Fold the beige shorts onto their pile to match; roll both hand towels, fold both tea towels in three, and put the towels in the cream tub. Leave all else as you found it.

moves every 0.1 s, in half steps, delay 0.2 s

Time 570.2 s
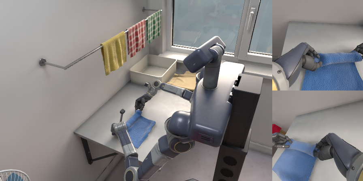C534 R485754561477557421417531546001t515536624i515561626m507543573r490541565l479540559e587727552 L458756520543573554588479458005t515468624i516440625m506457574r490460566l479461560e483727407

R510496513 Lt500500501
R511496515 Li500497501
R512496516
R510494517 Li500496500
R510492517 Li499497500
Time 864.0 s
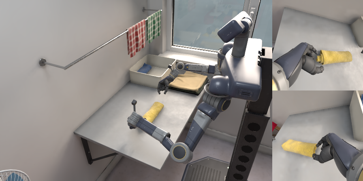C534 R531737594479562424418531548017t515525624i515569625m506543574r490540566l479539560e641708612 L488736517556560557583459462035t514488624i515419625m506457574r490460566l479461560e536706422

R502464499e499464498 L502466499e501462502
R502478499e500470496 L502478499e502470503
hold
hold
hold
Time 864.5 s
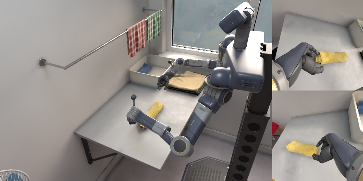C534 R531729593479562424418531548017t515525624i515569625m506543574r490540566l479539560e641698611 L488727517556560557583459462035t514488624i515419625m506457574r490460566l479461560e537695422

hold
hold
R485442530471514522500t500499500i500501500 L505494516517470493500
R468388560444530544500t500498500i500502500 L507488533533442485500t501501500
R468376569435534552500 L510480541538436482500
R474380563433534553500t500498500 L506472543539436484500e586570533
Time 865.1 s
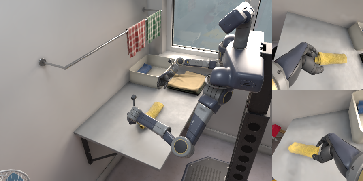C534 R529724596472553420418531549017t515524624i515569625m506543574r490540566l479539560e642699610 L488727519552555565585459468035t514488624i515419625m506457574r490460566l479461560e540698422

R482386557432534551500 L502468543539434484500e592574560
R491392549431534549500t500498500i499502500 L498462545540438481500i500499500e587568582
R502392547433524544500 L490448550542454473500
R510390545434512538500t500498500i500502500 L482436552545472467500
R513392543433506536500 L476424553548480463500
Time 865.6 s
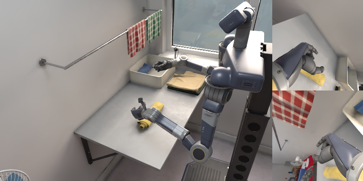C534 R521689612438479425422526557020t515522624i515571625m506543574r490540566l479539560e639712596 L487718533505518598586449505036t515488624i515418625m506457574r490460566l479461560e564717434

R513398539433504536500t500498500i500502500 L473416553551480464500t500501500
R512416528435502535500i500501500 L478422550549480465500
R508436518434502534500i500502500 L484434544551482464500
R504458507424496528500i500501500 L491450536559486461500
R498476497414488522500t500498500i500502500 L496468530567490461500
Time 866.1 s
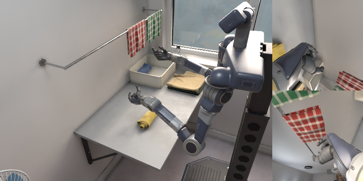C534 R524659625451422461416531544024t515519624i515574625m506543574r490540566l479539560e632716590 L479696548482475595564424492037t515489624i515418625m506457574r490460566l479461560e557719446

R497482490413486521500i500501500 L499476526571492459500
R497484490414486520500i500501500 L501480522569494460500
R497488490422486517500i500501500 L504486519562494464500
R498490492431488517500 L505490516555494468500
R495492487431488512500t501498500i500501500 L508490514549500469500i500499500
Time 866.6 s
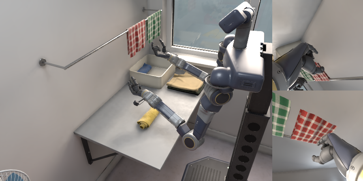C534 R524651628470409529406533508027t515518624i515576625m506543574r490540566l479539560e626721577 L476685556456436563536423447037t515489624i515418625m506457574r490460566l479461560e559721456

R488500475422486506500i500501500 L509488508539512471500
R482504464414484499500t500498500i500502500 L509488504529524470500
R468510449407482496500 L508490502526530469500e412456431
R461516441400482495500t500498500i500502500 L511492503528532468500e396436424
R465516448398482495500t500499500 L513496502527532466500e392416429
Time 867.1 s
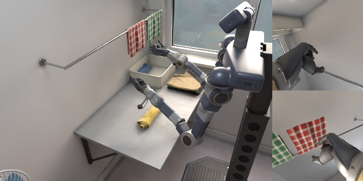C534 R521652625469449580405519475030t515516624i515578625m506543574r490540566l479539560e614722569 L477682558438431538510445417038t515489624i515417625m506457574r490460566l479461560e555719455

R474512459400480498500t500498500 L513498502528532465500e402408446
R491510477414468511500i500501500 L514496504535530473500e420418474
R508508491429458525500t500498500i500502500 L515494505544528479500e445444504
R518504499437454534500 L517492506550526483500e466470525
R519502501439454538500t500498500 L517490506550524483500t500501500i500499500e480490537
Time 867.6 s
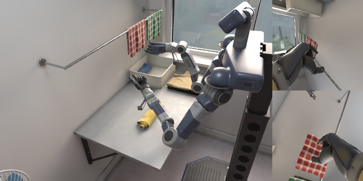C534 R511659613448529580415484451033t515514624i515580625m506543574r490540566l479539560e593713576 L479681559430440539471474408038t515489624i515417625m506457574r490460566l479461560e529699440

R515506503439456538500t500499500i500501500 L518490503550524483500e491504544
R510508501441458539500t500498500i500501500 L519488501551524480500e499514547
R504510495452466549500t500499500i500501500 L526482497556530465500e511522542
R497514488463478556500t500498500i500502500 L534474494563536450500
R492518479467484559500t500499500 L544464488565540441500
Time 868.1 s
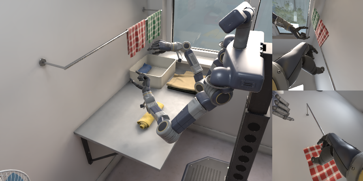C534 R513661610411537527454429448036t515512624i515582625m506543574r490540566l479539560e601717575 L483678560427437527449524417039t516490624i515416625m506457574r490460566l479461560e524696449

R487522473468486560500t500498500i500502500 L553456483565540441500
R481524467470488559500t500499500 L559448478564540442500
R479522468471488554500 L556450477559538447500
R486514480481494534500 L535468484538522469500
L513488495513506490500
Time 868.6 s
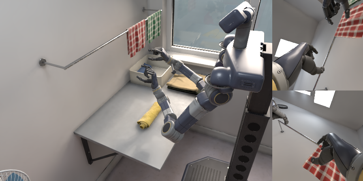C534 R510664604401489505509404472039t515510624i515584625m506543574r490540566l479539560e609722562 L495669556410467528459587473039t516490624i515416625m506457574r490460566l479461560e532705456

R502498499499500503500
hold
hold
hold
hold
